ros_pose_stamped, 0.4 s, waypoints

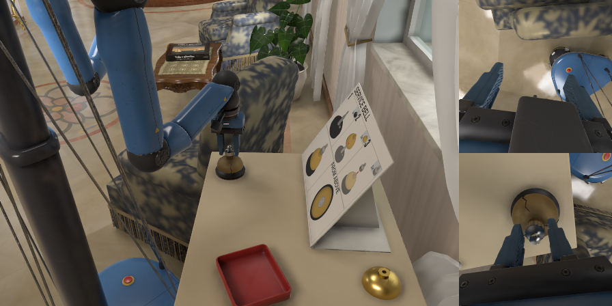R 389 -152 80, 0 0 -100, -61 79 0, 37. L 384 485 134, 0 0 -100, 0 -100 0, 94. Base. Camera -293 -934 738, 55 63 -54, 74 -67 -4
right_pose: {position: {x: 0.3893, y: -0.1516, z: 0.0798}, orientation: {x: -0.323, y: 0.946, z: -0.001, w: 0.000}}
right_gripper: {position: 0.0369}
left_pose: {position: {x: 0.3837, y: 0.4848, z: 0.1339}, orientation: {x: 1.000, y: 0.000, z: 0.000, w: 0.000}}
left_gripper: {position: 0.0940}
base: {forward: 0.0000, left: 0.0000, turn_left: 0.000}

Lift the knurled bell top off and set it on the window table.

right_pose: {position: {x: 0.3893, y: -0.1523, z: 0.0796}, orientation: {x: 0.116, y: 0.993, z: -0.002, w: 0.000}}
base: {forward: 0.0000, left: -0.0002, turn_left: 0.001}
